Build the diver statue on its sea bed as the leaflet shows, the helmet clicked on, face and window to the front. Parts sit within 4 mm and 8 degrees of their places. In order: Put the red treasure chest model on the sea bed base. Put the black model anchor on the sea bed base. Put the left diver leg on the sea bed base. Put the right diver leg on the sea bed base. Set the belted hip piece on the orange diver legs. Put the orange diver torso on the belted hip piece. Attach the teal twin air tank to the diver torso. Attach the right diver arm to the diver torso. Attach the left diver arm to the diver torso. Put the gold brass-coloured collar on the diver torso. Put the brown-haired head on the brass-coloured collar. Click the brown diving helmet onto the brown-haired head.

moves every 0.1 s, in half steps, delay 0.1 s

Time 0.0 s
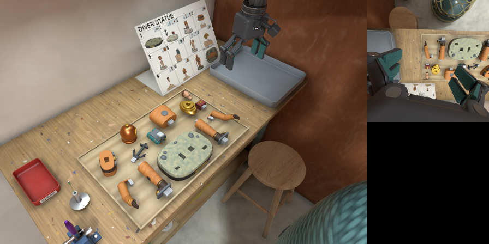C547 R544607417500600500415500448112e663540397

hold
R499496498
R499484498e500484500
R500470500e500468500
R499456498e500458500
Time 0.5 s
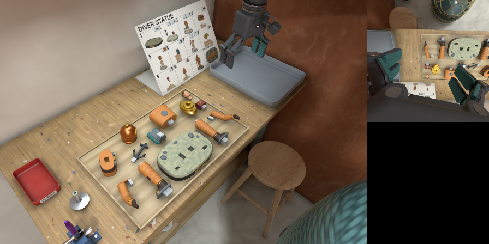C547 R544606417500600500415500448112e662539397

R500448497e500456497
R500450500e500456497
R500456500e499458498
R499460498e500460500
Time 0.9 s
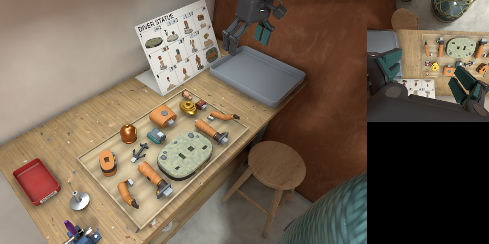C547 R544594417500600500415500448112e663529397

R499460498e500460500
R499460498e500460500
R500462500e500460500
R500462500e500460500
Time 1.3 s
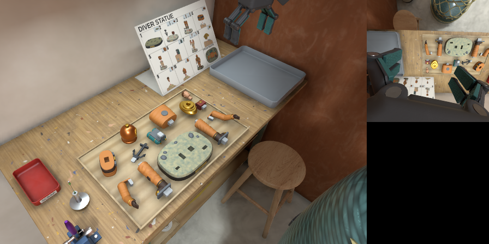C547 R544585417500600500415500448112e663520397

R500460500e500460500
R499464498e500462503
R499474498e500466506
hold
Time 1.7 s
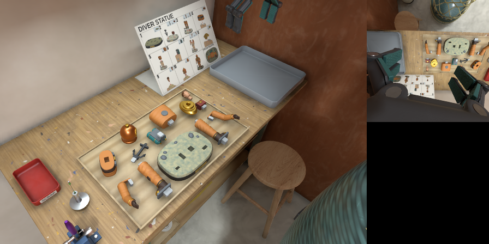C547 R544577417500600500415500448112e663512397

R500498500
hold
hold
hold
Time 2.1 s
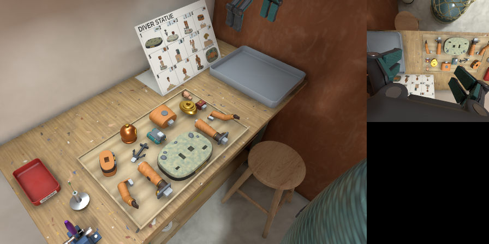C547 R544577417500600500415500448112e663510397

B499500501
B491500508
B478500521
R499496493 B463499535
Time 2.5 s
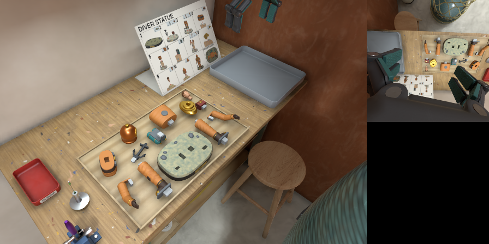C547 R543578414500600499416500446112e662510397

B452498545
B447498550
R500498497 B447498549
B451498545
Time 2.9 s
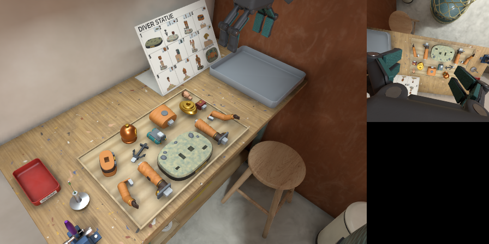C547 R535577388500600500424500436112e656509388

B461499535
B477499520
hold
R499504508
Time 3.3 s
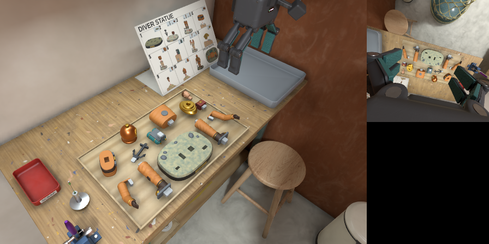C547 R533576371500600501430500429112e652509381

hold
hold
hold
hold
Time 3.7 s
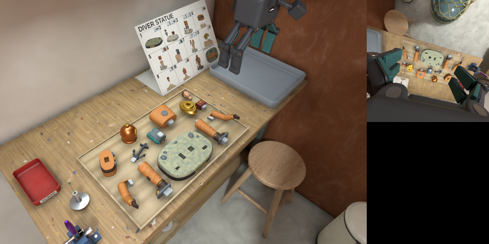C547 R533577371500600500430500429112e653510381

hold
hold
hold
hold
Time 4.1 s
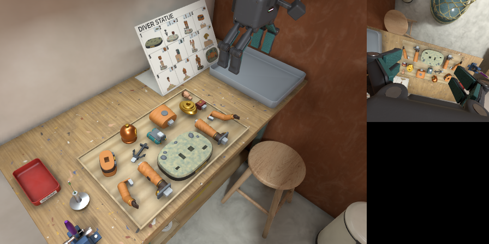C547 R533577371500600500429500429112e653510381

R497504503500490500500
R492506507499480498494
R486512515499464498500
R483522523497448497486e479534534
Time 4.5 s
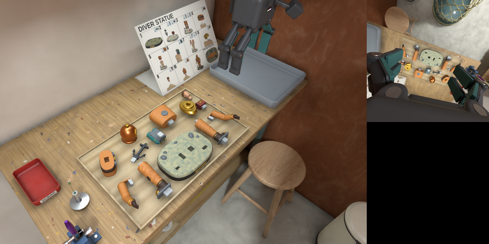C547 R532578372501600499438500422106e652511382

R482530531496440498500e479546542
R482538537496438498487e479548542
R483546541496436498500e477550541
R483550547496436498487e479552540
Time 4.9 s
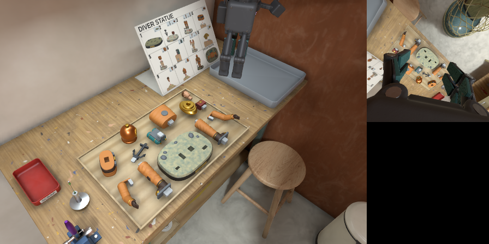C547 R528585380503600497478498402084e647519390

R485558553494434500500e480556541
R485562558494434500488e482558540
R486566560496436501500e482560537
R484570561494436502488e482560534
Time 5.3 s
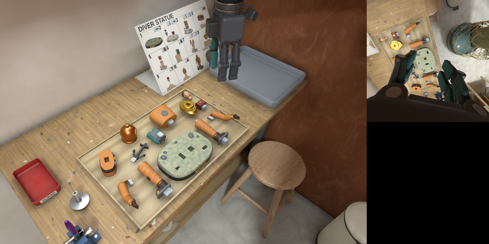C547 R525597392506600495527494404062e642531399

R487572561493434501500e481560533
R490572565493436501491e481558530
R488574566494436502500e482560529
R490576565494436502500e481558524
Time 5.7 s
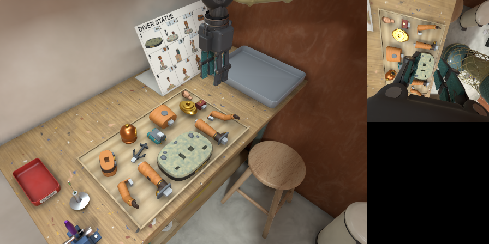C547 R522611404508599492565489425043e638544406

R490578565493434504500e480558523
R488578566493434504500e479558521
R490576565493436504500e476556518
R490576562493436504500e476554515
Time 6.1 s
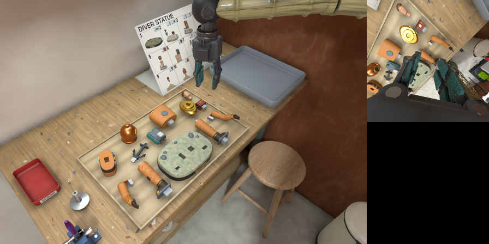C547 R520630420510599490595487471043e633557411

R492572558491436505500e475552514
R492568555491436505500e475548511
R492562549491436505500e474548510
R491558545491436505500e473548508
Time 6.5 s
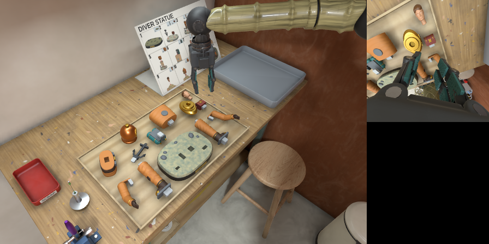C547 R518646433513598488598490519043e628569414

R490554540490436506500e476544505
R490552535490438506500e474540504
R493550525491448505500e480532501
R496548517493460504500e483530502
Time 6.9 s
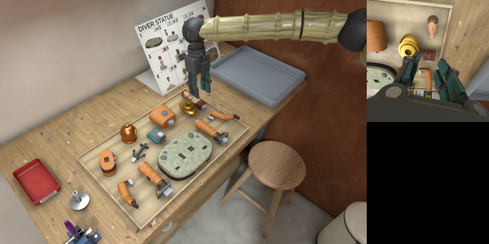C547 R516656441514598486582496557043e622579415

R497536508497476503500e493522501
R497524503
R499510498501498502500
hold
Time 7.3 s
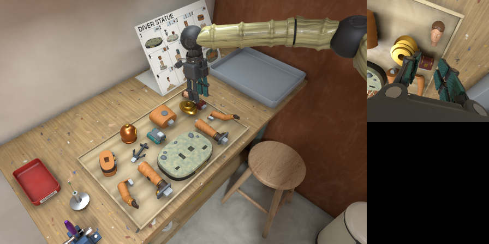C547 R516665444515598486569500573043e619584416

hold
hold
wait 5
R499502498
R499506498
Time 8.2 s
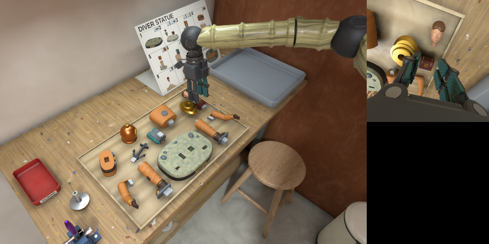C547 R516665443515598486569500573043e619584416

R496510498
R496512498
R499514498
R502514499
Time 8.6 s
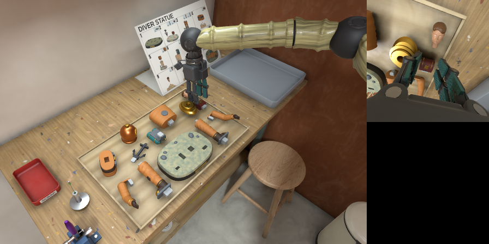C547 R515667443515598486569500573042e619585416

R500512500
R499508498
R499508498
R499510498
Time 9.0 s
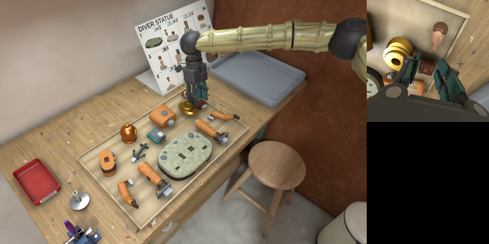C547 R515670443515598486569500573043e618586416

R500510500
R500510500
R500508500
R499506498
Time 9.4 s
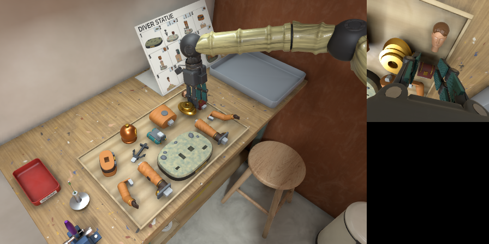C547 R515672443515598486569500573043e618587416

R500504497
hold
hold
hold
R500502500499500498460
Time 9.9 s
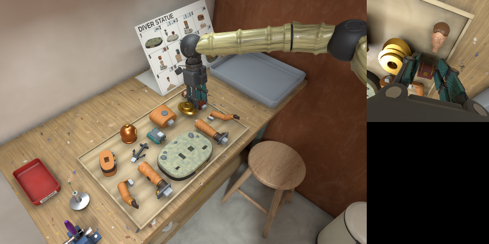C547 R515672443515598486569500572043e618587416

R500502500499500498460
R499502498500500500460
hold
hold
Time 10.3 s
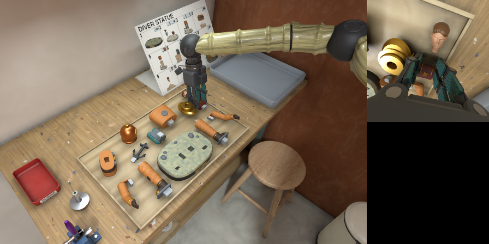C547 R515673443515598485569501572035e618587416

hold
hold
hold
R502482499e504498502
R500460497498504501500e511488501
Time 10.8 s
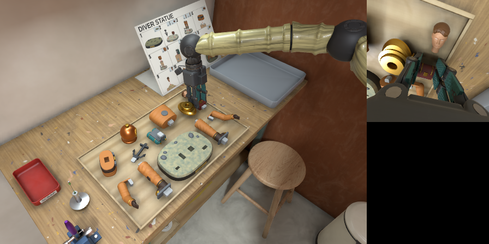C547 R515672443515598485569500573035e618587416

R498438494497520508500e531480502
R495426488493540517500e551480506
R494430484488558526500
R493442482485570532500
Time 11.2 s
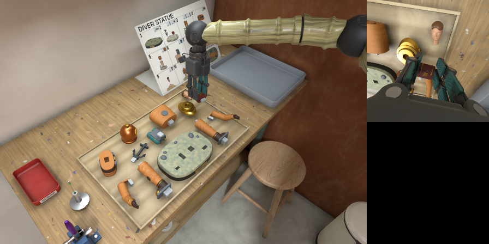C547 R515659442503598480582509556035e624584416

R491452481484574533500
R490454479481576533500e599508504
R490458477474576531500e596514501
R493462477465572527500e587518499
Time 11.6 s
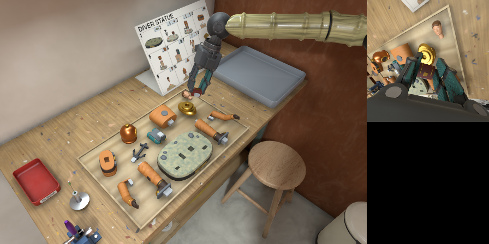C547 R513649437468592476594534503035e644582418

R495466476459568525500
R493472474452566524500
R493474474449566523500
R493478474449566523500
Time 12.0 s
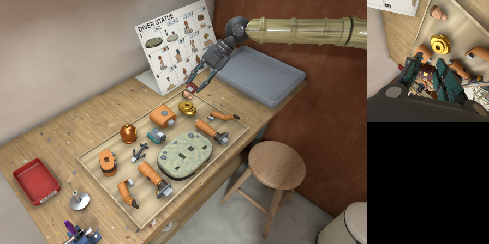C547 R511642432440575474574540446035e660586417

R495482473447562522500
R496484471443558520500e553518491
R497486469438554517500e546522492
R497488469434550515500e536516493
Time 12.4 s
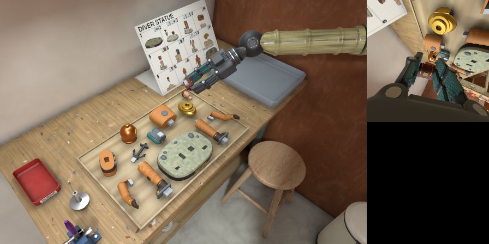C547 R510638426419555480535518408035e672588415

R497492469432546517500
R497496469431544518500
R499498469431544518500
R501500467431544515500
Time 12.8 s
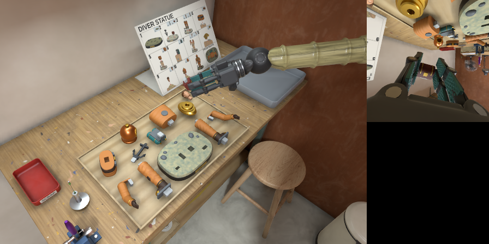C547 R509636420408536487502470405035e679591414

R501500465428540515500
R500502463427538516500
R502506466427534516500
R502508466425534517500
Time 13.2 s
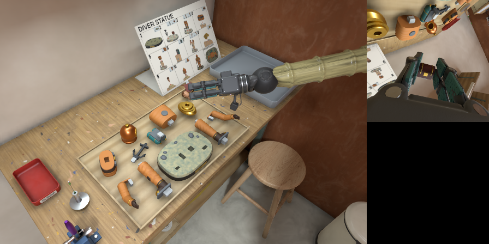C547 R510637413402521500483424437035e682593413

R504508465427532516500
R504510462427532516500
R506512461426532519500
R506516461425534520500
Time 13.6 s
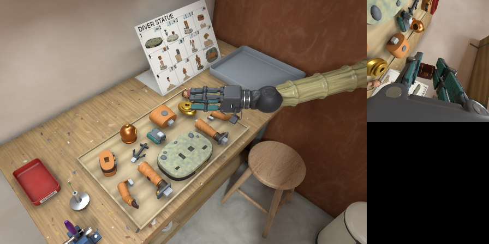C547 R511639405402514515485401493035e684604413

R508518461425534523500
R507518459426532525500
R510518460426532525500
R511520458428534523500
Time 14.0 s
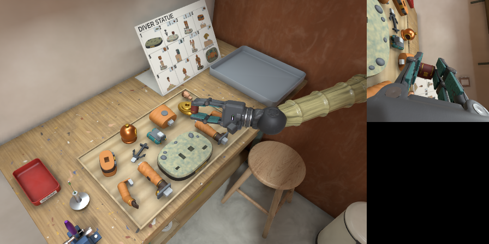C547 R513643397406511532506413549035e682616413

R513524457430536526500
R516526454431540531500
R519526455434544534500
R520528456437546534500e440586492
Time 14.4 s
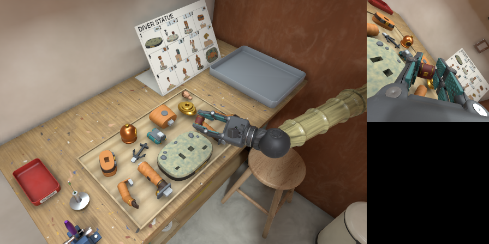C547 R517648388415515551539454580035e674628413

R521534458445542532500e446588486
R522540462454536527500e453580483
R513540475472522516500
R504532489490510506500
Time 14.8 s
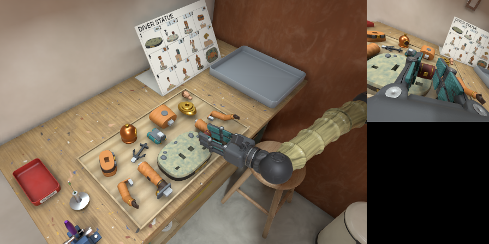C547 R522656380428521566567497574035e664646410

R499520496
R499506498500500500500
hold
hold
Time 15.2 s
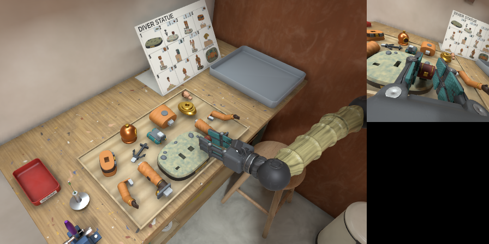C547 R522659379429522567569500573035e662650408

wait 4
R501500502500500503500
R501502502
R502506499500500503500
R499508498
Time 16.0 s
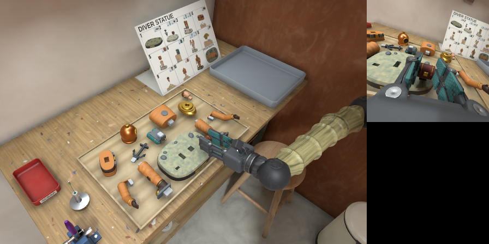C547 R522660380429521567569501573035e663650408

R500510500
R500510500
R500512500
R499512498
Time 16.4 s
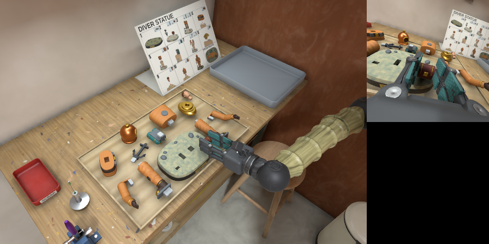C547 R522662380429520567569501573035e663651408

R499510498
R499506498
R500504500
hold
